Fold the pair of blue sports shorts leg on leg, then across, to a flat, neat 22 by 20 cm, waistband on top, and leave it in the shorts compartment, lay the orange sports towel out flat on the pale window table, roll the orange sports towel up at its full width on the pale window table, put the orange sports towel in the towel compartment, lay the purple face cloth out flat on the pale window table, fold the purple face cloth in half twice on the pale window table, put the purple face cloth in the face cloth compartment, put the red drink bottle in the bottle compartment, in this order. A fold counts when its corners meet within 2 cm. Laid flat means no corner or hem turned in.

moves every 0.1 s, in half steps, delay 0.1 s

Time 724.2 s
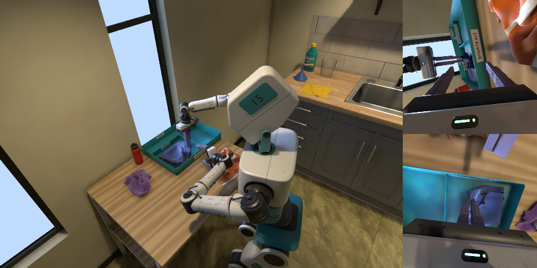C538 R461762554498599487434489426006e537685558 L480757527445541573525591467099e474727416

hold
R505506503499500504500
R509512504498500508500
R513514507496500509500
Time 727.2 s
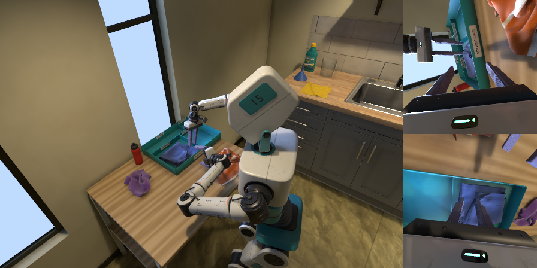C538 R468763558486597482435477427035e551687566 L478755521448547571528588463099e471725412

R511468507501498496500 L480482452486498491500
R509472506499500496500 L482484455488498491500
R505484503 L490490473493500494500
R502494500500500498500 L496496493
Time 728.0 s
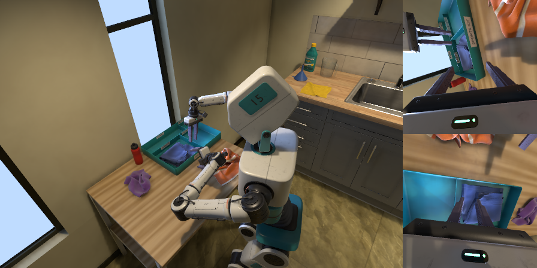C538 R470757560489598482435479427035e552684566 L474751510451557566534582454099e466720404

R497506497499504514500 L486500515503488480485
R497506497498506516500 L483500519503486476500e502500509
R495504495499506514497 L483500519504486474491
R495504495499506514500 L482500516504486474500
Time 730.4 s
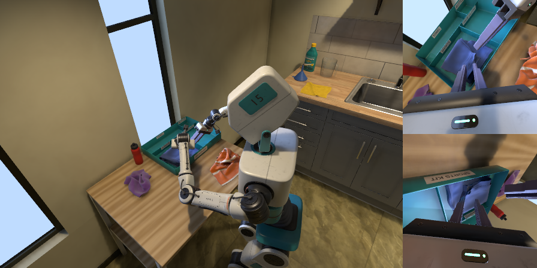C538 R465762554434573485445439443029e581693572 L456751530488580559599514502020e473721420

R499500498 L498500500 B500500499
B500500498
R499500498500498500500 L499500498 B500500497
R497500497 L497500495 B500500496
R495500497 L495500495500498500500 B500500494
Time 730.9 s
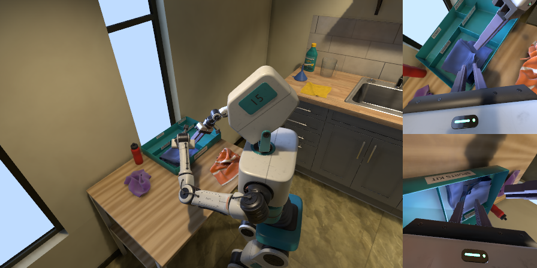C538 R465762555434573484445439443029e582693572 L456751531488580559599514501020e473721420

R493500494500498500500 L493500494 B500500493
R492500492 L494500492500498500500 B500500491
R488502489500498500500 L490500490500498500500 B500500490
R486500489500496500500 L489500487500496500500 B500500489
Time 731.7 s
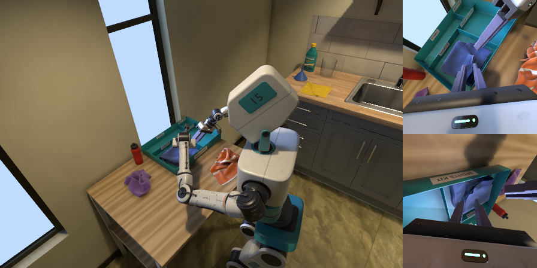C538 R467762556434573486444439444029e584693571 L457751533489580559599514500020e470722422

R477500482500494500500 L482502479498494500500 B500500484
R476500480500494500500 L480502479498494500500 B500500483
R474500478500494500500e467494499 L479500477500494500500 B500500482
R473500475500494500500 L477500474500494500500 B500500481
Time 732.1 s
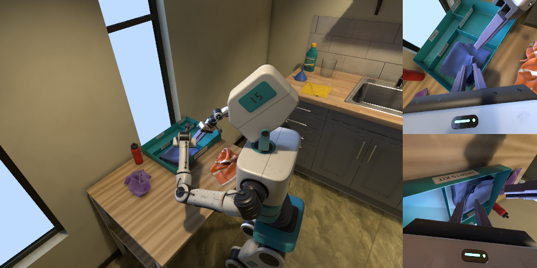C538 R468762557433573486444438445029e586694571 L458751534489580559599514499020e468723423

R471500475500494500500 L476500472500494500500 B500500480
R469500474500494500500 L476502472500492500500 B500500480
R467500472500492500500 L474500469500492500500 B500500479
R466500471500492500500 L473500467500492500500 B500500478
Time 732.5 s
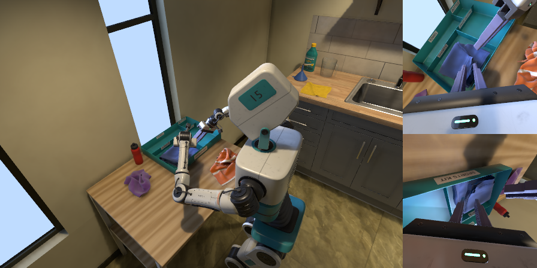C538 R469762558433573487443438445029e586693569 L459751535489580559599514499020e465724424

R466498471500492500500 L472500469500492500500 B500500478
R466500470500492500500 L470500469500492500500 B500500477
R464500469500492500500 L469500466500492500500 B500500477
R462500469500490500500e458500496 L469500466498492500500 B500500476
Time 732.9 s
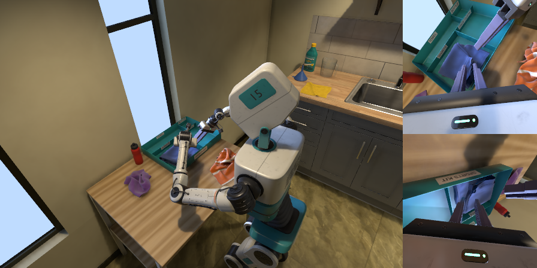C538 R470762558433573487443438446029e587694568 L459751535490580560599514498020e462725425

R461498466500490500500e457498492 L469500464498490500500 B500500476
R460498468500492500500e458500494 L469500464500490500500e481502467 B500500476
R460500468500492500500e463502493 L467500464500492500500 B500500476
R461500466500490502500 L467498464500492500500 B500500476
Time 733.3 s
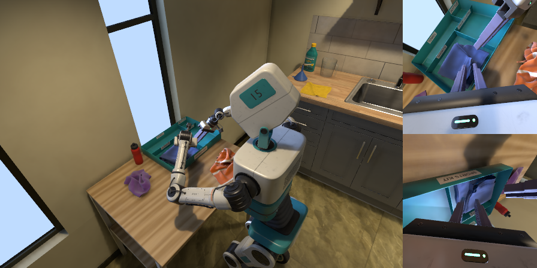C538 R470762559433574487442438446029e588694565 L460751536490580559599514497020e458726427

R461500466502490500500 L469502464500490500500 B500500476
R459500466500490500500 L467502464500490500500 B500500476
R459500466500490500500 L465500463500490500500 B500500476
R461502466500492500500 L467500464500490500500 B500500476
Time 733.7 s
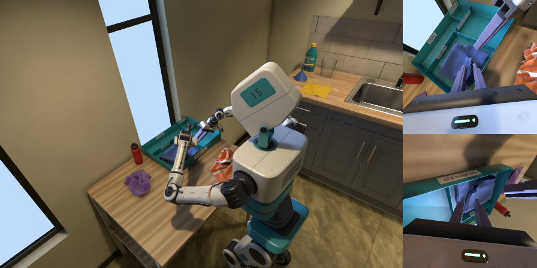C538 R470762559433573487443438446029e588695562 L460751536490580560599514497020e454727428

R461500466500492500500 L467500464500490500500 B500500476
R460500468500490500500 L467500464498492500500 B500500477
R460498468500490502500 L469500464498492500500 B500500477
R460500468500492502500 L469500464500490500500 B500500478
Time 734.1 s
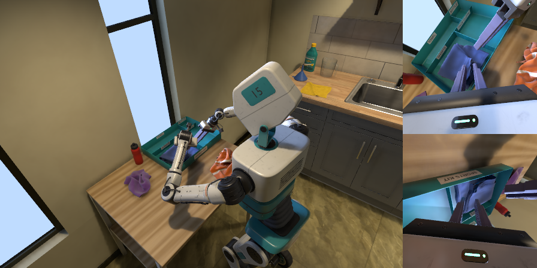C538 R470762559433573487443438446029e588697559 L460751536490580559599514497020e451728429

R463500467500492500500 L469500466500490500500 B500500478
R462498469502492500500 L469500466500492500500 B500500479
R464500471502492500500e460496489 L471502467500492500500 B500500480
R466502471500492500500 L470500469500492500500 B500500480
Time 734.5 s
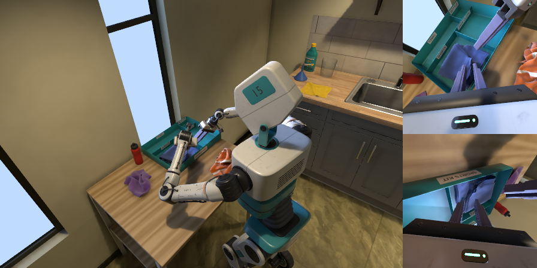C538 R470762559433573487443438446029e588699555 L460751535490580559599514497020e448728430

R466498471500492500500 L472500469500492500500 B500500481
R467500474500492500500 L474500469498492500500 B500500482
R467500474500492500500 L474500471498492500500 B500500483
R469500474500494500500 L475500474500494500500 B500500483
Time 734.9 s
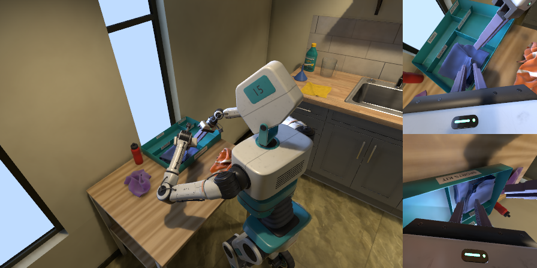C538 R470762559433573487443439446029e587699551 L460750535490580559599514498020e446728430

R471500475500494500500 L477502474500494500500 B500500484
R472500477500494500500 L477500474500494500500 B500500486
R474500480500494500500 L477500476500494500500 B500500487
R476500480500494500500 L481500477500494500500 B500500488
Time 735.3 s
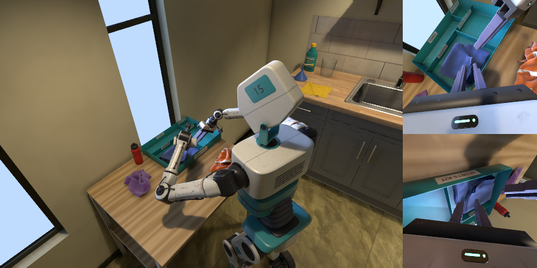C538 R469762558434573487443438446029e586701548 L459751535490580559599514498020e444728430

R478500480500494502500 L482500479500494500500 B500500489
R479500483500496502500 L484500482500494500500 B500500491
R481500483500496500500 L485500484 B500500492
R485500486 L487500485498496500500 B500500493
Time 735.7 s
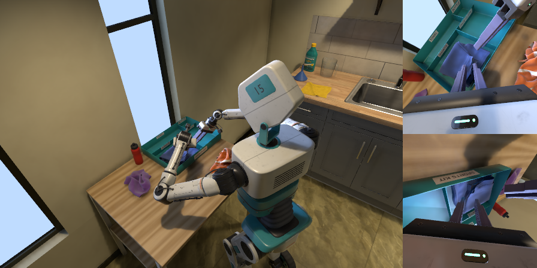C538 R468762557433573486444438445029e585702545 L458751534489580559599514499020e442727429

R486500489500496500500 L489500487 B500500494
R490500491 L490500490500498500500 B500500495
R490500491 L492502490500498500500 B500500496
R491500494502498500500 L494500492500498500500
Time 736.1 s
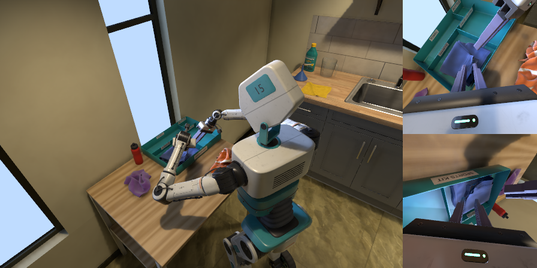C538 R467762556433573485444438445029e583703543 L458751533489580559599514499020e441727429

R493500496 L495500495500498500500
R495500495 L497500495
R497500495 L497500497
R497500497 L499500498
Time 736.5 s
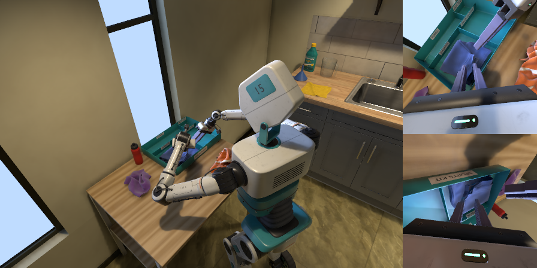C538 R466762555433573485445438444029e582703543 L457751532489580559599514500020e441726428

hold
hold
hold
L495500511496494489500
L488500524494488480500
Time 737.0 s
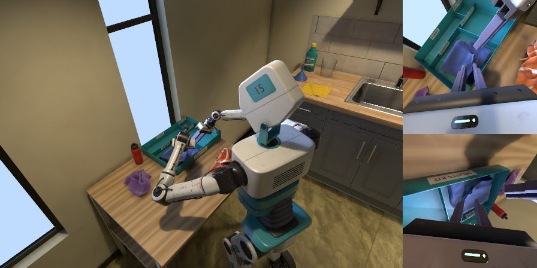C538 R466762555433573485445438444029e582703542 L457751532489580559599514500020e441726427

L485502527493486476500
R502500499 L486502525493486476500
R502500499500498500500 L487502528493484476500
L487504528493484476500
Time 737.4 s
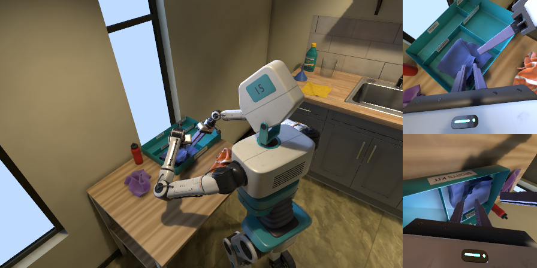C538 R466762555433573486445438444029e582703542 L454751537497584554599497510020e442726434

R500502500 L485504527493486478500
R499502498 L486506525493486478500
R500502498 L488506526493486476500
L488508526493486476500
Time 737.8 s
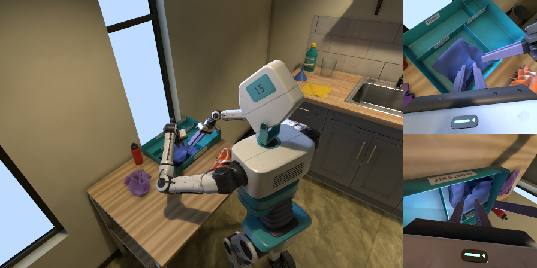C538 R466762555434573485445438444029e582703542 L451752543506587550596482520020e444725442

R500502500 L486506525493484478500
R500502500 L485508527493484478500
R500502500500498500500 L487508528495484478500
R500502500 L491510529492484480500
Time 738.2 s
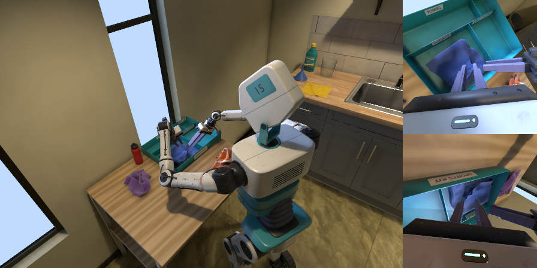C538 R466763555434573485445438444029e582703542 L448754549518587545587464534020e447724450

R497502497 L502512537490482481500
R494504499 L514516544488480483500
R494506499 L524522549487480485500
R495506497 L528526549487480485500
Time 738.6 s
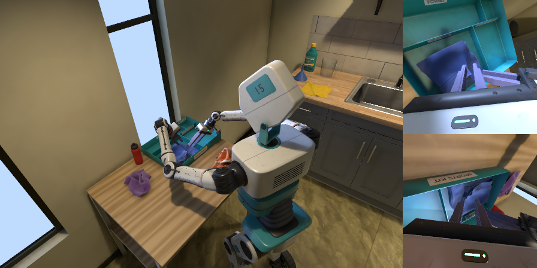C538 R466764555434573484446438443029e581704542 L449757557526587541575454548020e452720461

R493506496 L530530546487480485500
R491506496 L528532539489482485500
R491506496 L522538530494488490500
R492508498 L515546522497492497500
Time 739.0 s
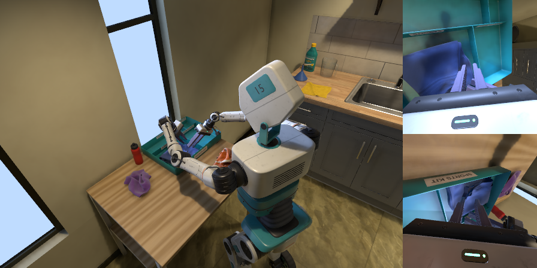C538 R464765554434573484446438443029e579705541 L455763567532587537561452563020e461714473

R492508498 L512556517498496500500
R492508498 L511558513
R494506499 L504536507
hold
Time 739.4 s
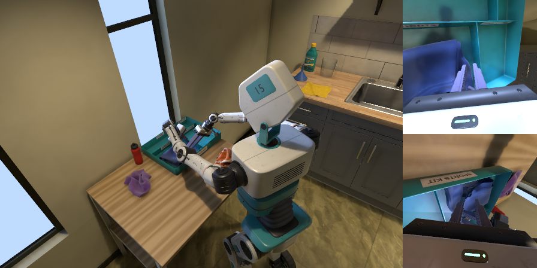C538 R462767553434573484446438443029e577706539 L459775571532587536558452566020e468714478

hold
L500500500
hold
hold
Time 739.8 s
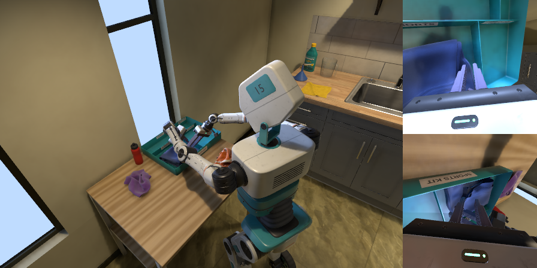C538 R462767553434573484445438443029e577706539 L459776571532587536558452565020e468714479

L500502500
L500506500
L500506500
L500506500
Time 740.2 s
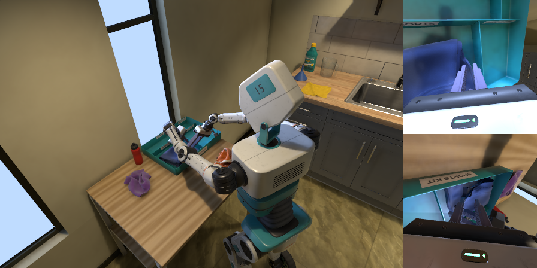C538 R462767553434573484445438443029e577706539 L459777571532588536558452566020e469714479

L500506500
hold
L500502500
L500504500
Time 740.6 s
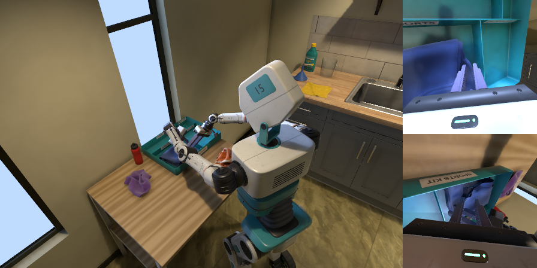C538 R462767553434573484445438443029e577706539 L459778571532587536558452566020e469714479

hold
hold
hold
R490510498 L500502500
R481522495498500500500 L500504500
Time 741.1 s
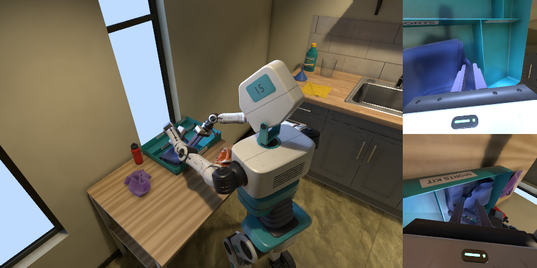C538 R462767553434573484445438443029e577706539 L459778571532587536558452566020e469714479

R477526493
R479524495 L500504500
R479524495
R479524495 L500504500
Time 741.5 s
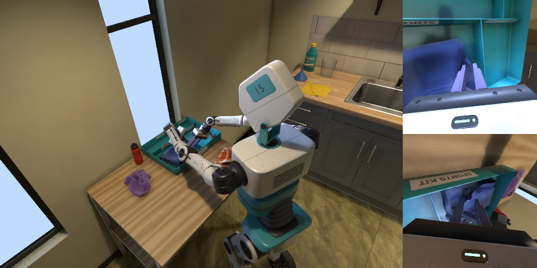C538 R458772552434573483445438444029e570709534 L459779571532587536558451565020e469714479

R484514496
L500506500
hold
hold
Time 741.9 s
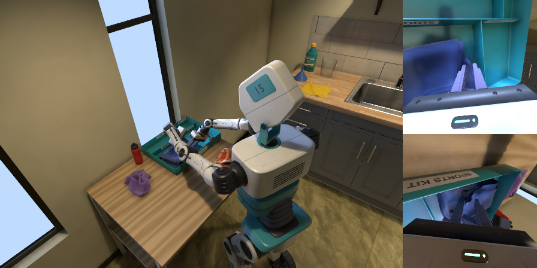C538 R455775551434573484445438444029e565711529 L459779571532587536558451565020e469713479

R501502502500500500492
R503504505500500500484
R503506505
R501504502
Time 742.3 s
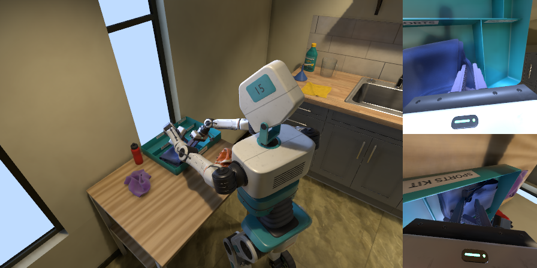C538 R455775552434573484445438444029e565712529 L459779571532587536558452565020e469713479

hold
R500502502500500500485
hold
hold
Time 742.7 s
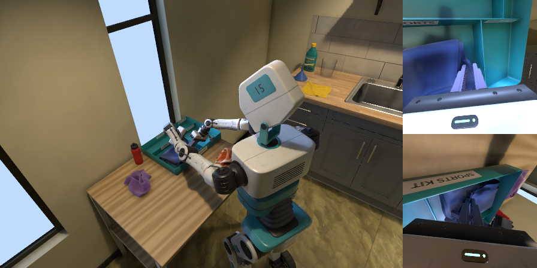C538 R455776552434573484445438444004e565712529 L459779571532587536558452565020e470713480

R500500500
hold
hold
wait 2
R503496497
